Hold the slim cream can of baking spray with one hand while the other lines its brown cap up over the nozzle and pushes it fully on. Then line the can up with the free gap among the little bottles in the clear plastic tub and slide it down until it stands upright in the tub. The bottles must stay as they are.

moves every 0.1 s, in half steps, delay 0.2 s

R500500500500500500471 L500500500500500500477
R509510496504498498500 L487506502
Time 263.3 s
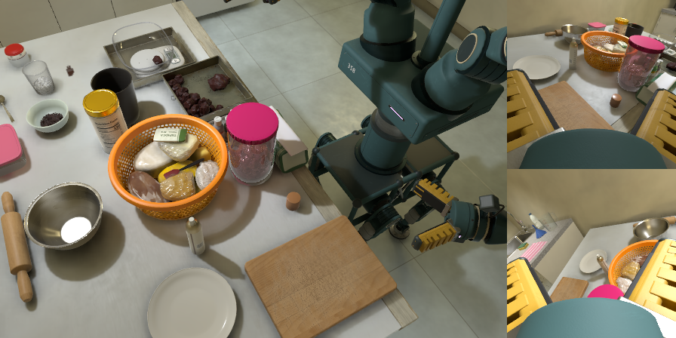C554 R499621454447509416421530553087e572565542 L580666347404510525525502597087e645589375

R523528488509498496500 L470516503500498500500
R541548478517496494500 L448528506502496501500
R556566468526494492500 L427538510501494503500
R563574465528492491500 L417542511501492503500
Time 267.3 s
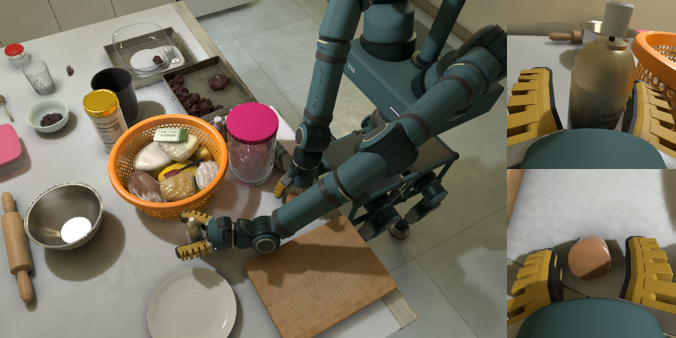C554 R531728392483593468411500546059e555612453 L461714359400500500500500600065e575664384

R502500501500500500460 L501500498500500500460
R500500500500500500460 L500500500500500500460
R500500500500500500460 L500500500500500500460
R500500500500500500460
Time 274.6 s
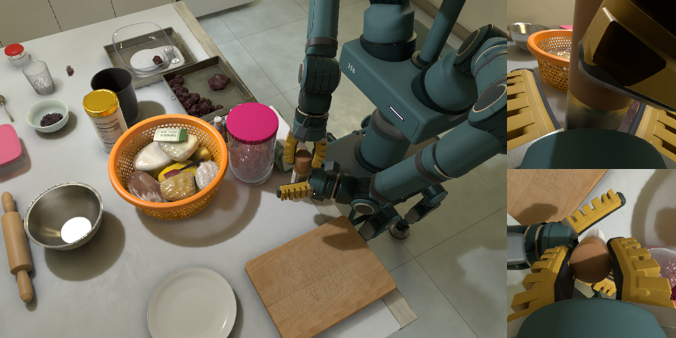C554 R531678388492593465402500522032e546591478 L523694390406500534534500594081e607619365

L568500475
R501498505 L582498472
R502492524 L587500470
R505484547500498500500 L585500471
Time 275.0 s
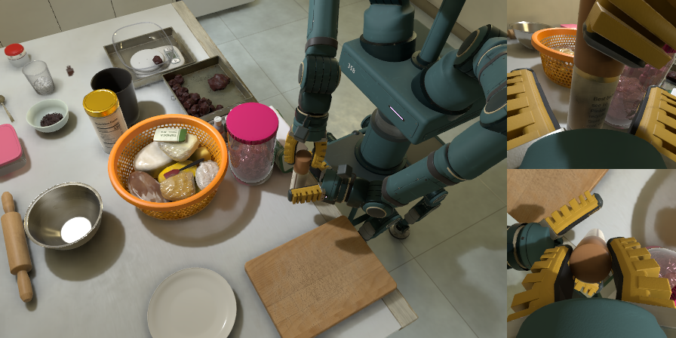C554 R531678388492593465402500522032e546591478 L529694388406500534534500594081e613617363

R507476574500494500500 L570500476
R510472592500488500500 L551500484
R509468603500484500500 L528500491
R504468607501480498500e501460600
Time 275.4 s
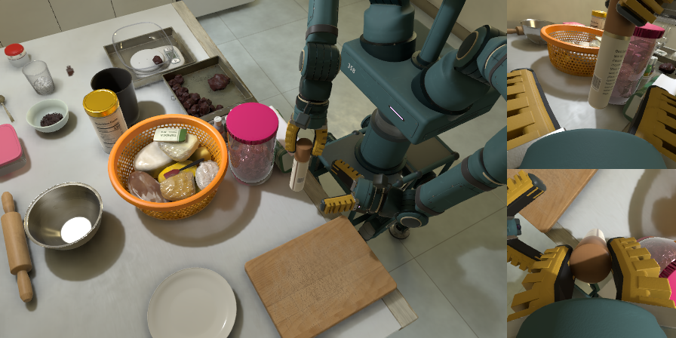C554 R532675397492593465402500520032e547586486 L549694381406500533533500594081e623614361

R495470606501478498500
R484472602501478498500
R469474603501478498500 L498500499
R456478595500478500500
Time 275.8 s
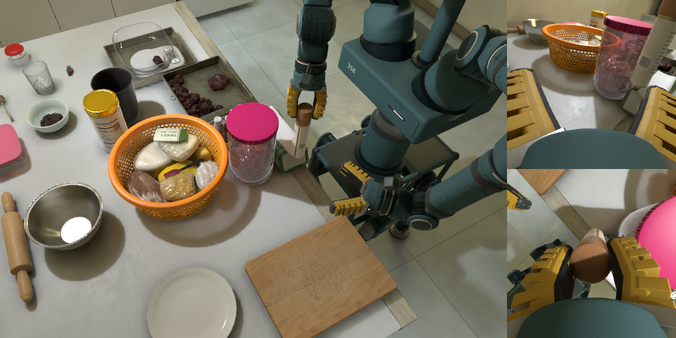C554 R533668419497593464400500507032e547578507 L552694380406500534534500594081e625614361

R439482587500478500500
R425486579501478498500e472526579
R415490566501478498500e453546575
R405496558500480500500e450554561
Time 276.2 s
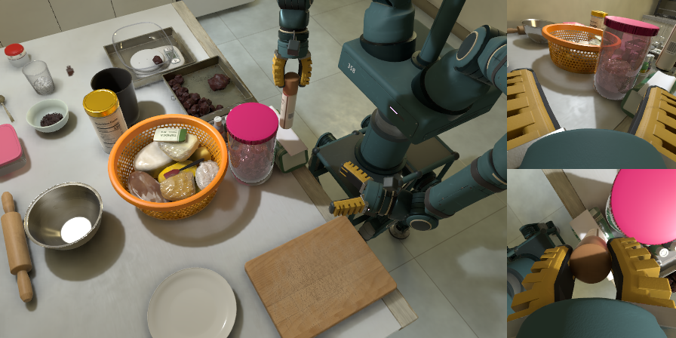C554 R524664439503593464400499491032e546576527 L552694380406500534534500594081e625614361

R404498548500482500500
R409498539500482500500e459550527
R424500530500488500500e462548521
R447502519500494500500e474534512
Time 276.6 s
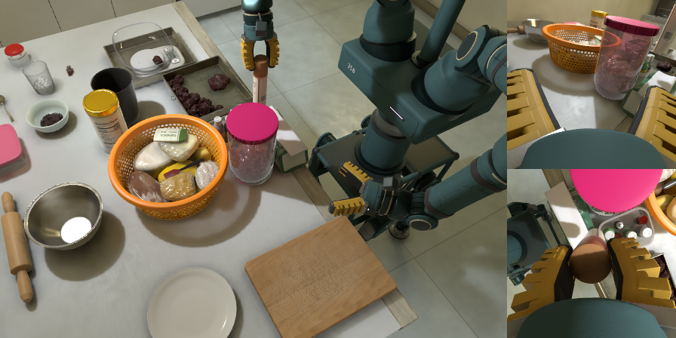C554 R506662452509593465403500476032e537586539 L552694380406500534534500594081e625614361

R473500510e488514505
Re497504501
hold
hold
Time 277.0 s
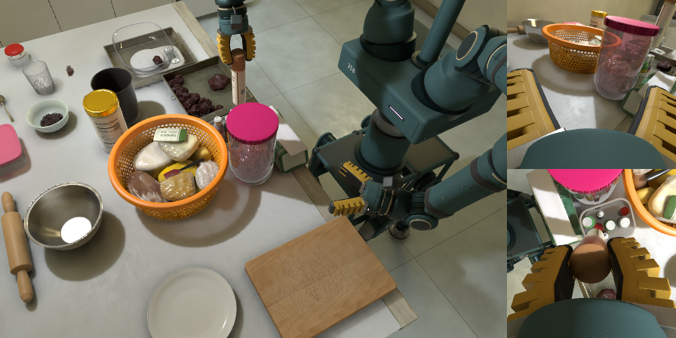C554 R494662457511593466405500470032e531594543 L552694380406500534534500594081e625614361

hold
R493500477
R483500455501500503500
R474502431503500502500
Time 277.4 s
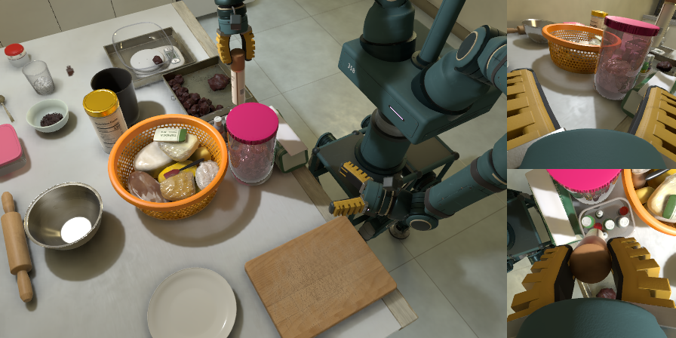C554 R494662457511593466405500470032e531594543 L552694380406500534534500594081e625614361

R470506424503500502500
R477520440
R486534464
R495538485499502502500
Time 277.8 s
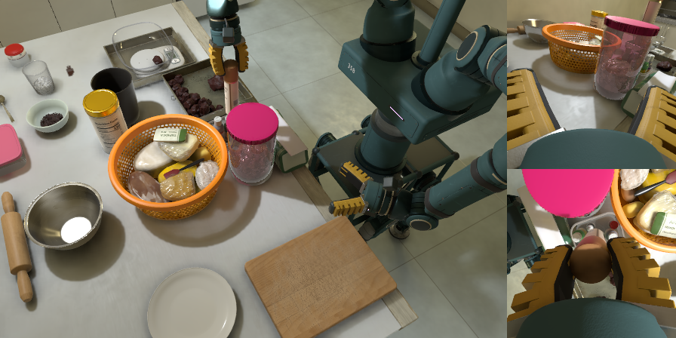C554 R489663447510594467405500470032e525599532 L552694380406500534534500594081e625614361

R499532497
R502520501
hold
hold
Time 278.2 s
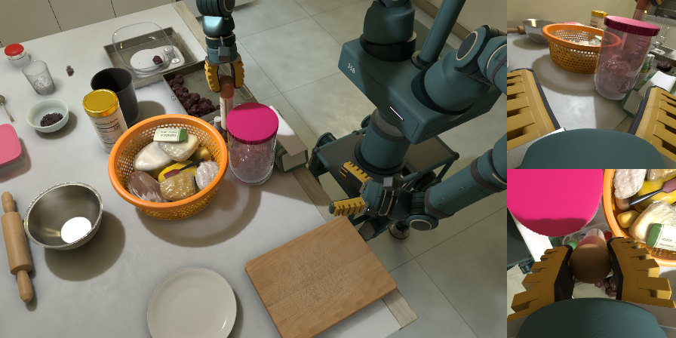C554 R487670440509594468405499470032e522603527 L552694380406500534534500594081e625614361

hold
R499518502
R499536502501500498500
R499546502
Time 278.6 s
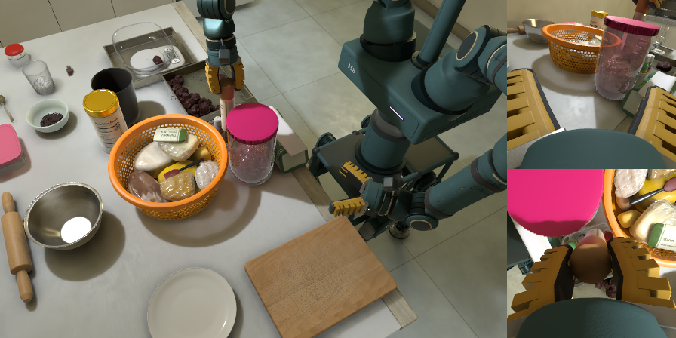C554 R487671440509594467404499470032e522604527 L552694380406500534534500594081e625614361

R500544500
R500544500
R500544500
R500546500
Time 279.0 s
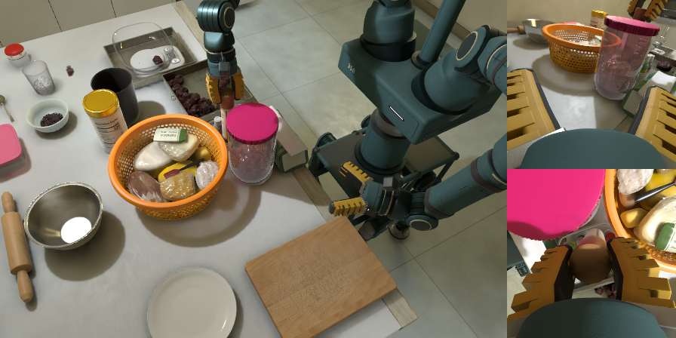C554 R487681440510594468404500470032e520607527 L552694380406500534534500594081e625614361

R500546500
R500542500
R500536500
R502526501
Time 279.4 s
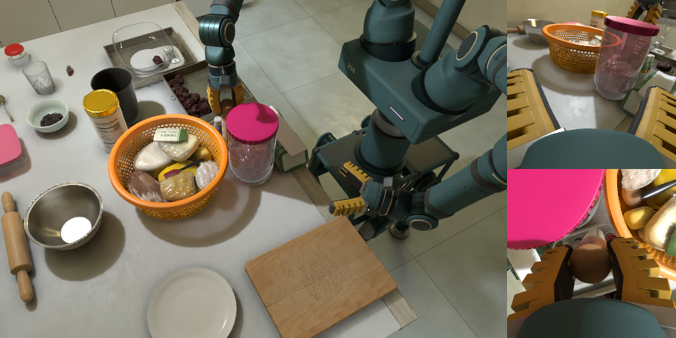C554 R487690440510594468404500471032e517612526 L552694380406500534534500594081e625614361

R500518500
hold
R500502500
hold
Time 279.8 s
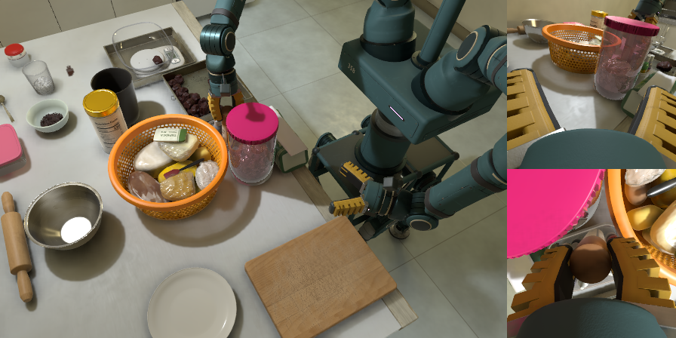C554 R487696440510594468404500471032e516615525 L552694380406500534534500594081e625614361

hold
R500502500500500500520
hold
hold
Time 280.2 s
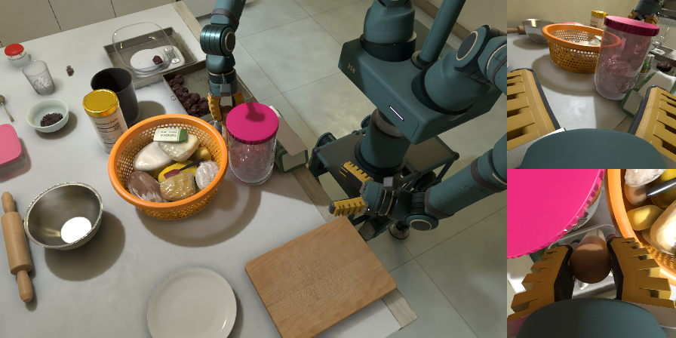C554 R487696440510594468404500471032e516615525 L552694380406500534534500594081e625614361

hold
hold
hold
R498490503
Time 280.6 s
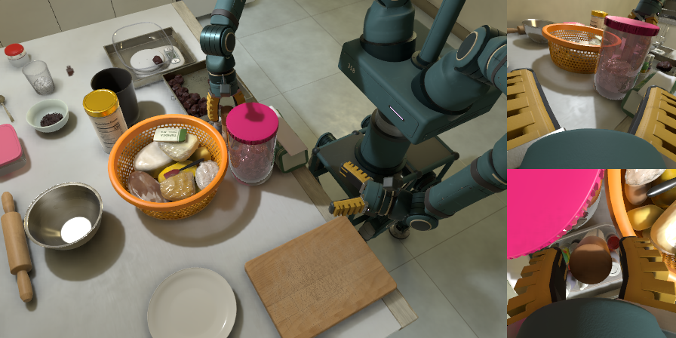C554 R487696440510594468404500470052e516616525 L552694380406500534534500594081e625614361

R497474510
R495450516
R494430522
R492418530e524452526
R491410532
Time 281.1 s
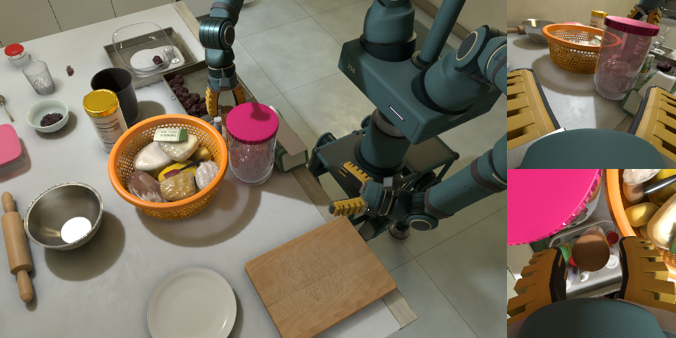C554 R486691442510594468404500470052e517613527 L552694380406500534534500594081e625614361

R491418527
R492438521
R495462513
R500484504
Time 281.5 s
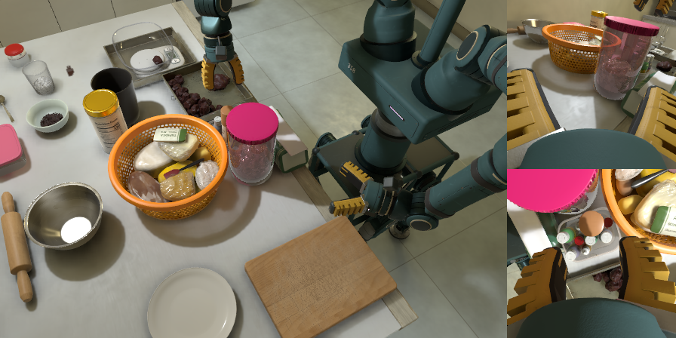C554 R485675447509594468404499471052e522603533 L552694380406500534534500594081e625614361

R500496500
hold
hold
hold
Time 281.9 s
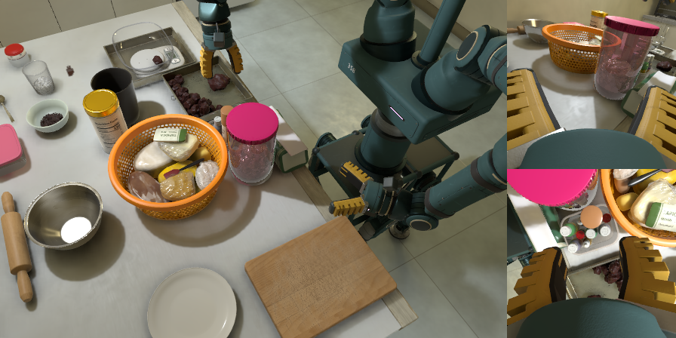C554 R484668450510594468404500471052e524601534 L552694380406500534534500594081e625614361

hold
hold
hold
hold
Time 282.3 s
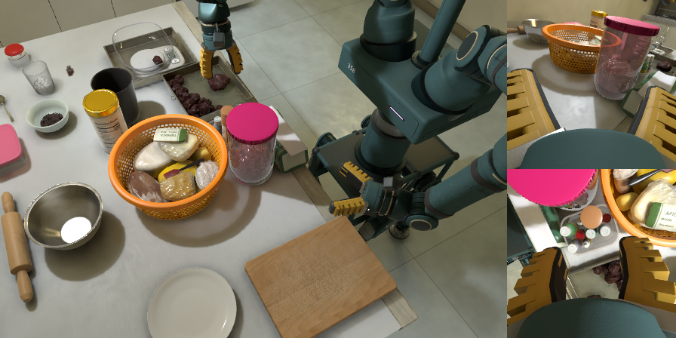C554 R484668450510594468404500471052e524601534 L552694380406500534534500594081e625614361

hold
hold
hold
hold
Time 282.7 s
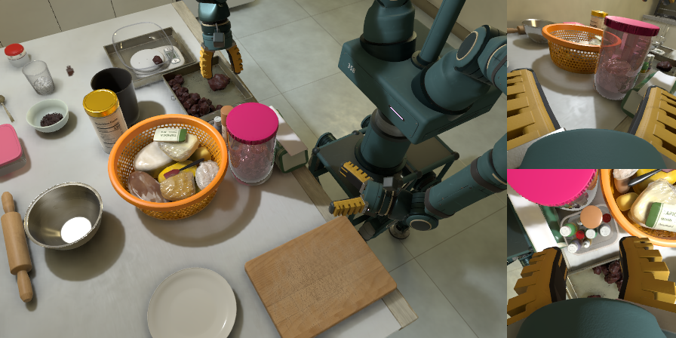C554 R484668450510594468404500471052e524601534 L552694380406500534534500594081e625614361

done
